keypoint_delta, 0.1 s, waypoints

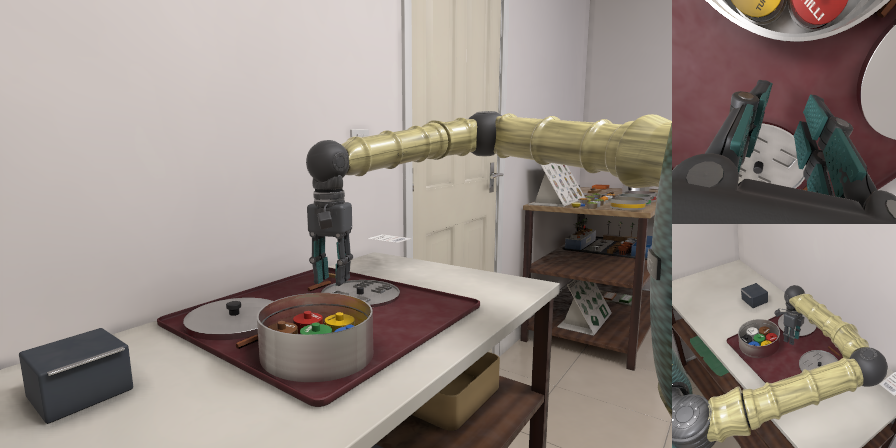R -18 259 896, 0 100 0, -92 0 39, 36. Base. Camera 361, -1 17 99, 100 4 0

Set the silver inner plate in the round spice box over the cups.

R512507522496499492504499507 B500500500
